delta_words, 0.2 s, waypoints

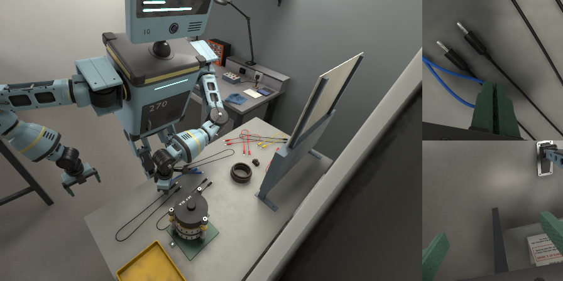R -542 847 560, 1 100 2, 72 -2 69, 110. L -138 781 514, -1 100 -1, -3 -1 -100, 3. Base. Camera 1563, 6 66 75, 100 -9 0

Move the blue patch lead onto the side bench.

L right 0 close 3 B500500500
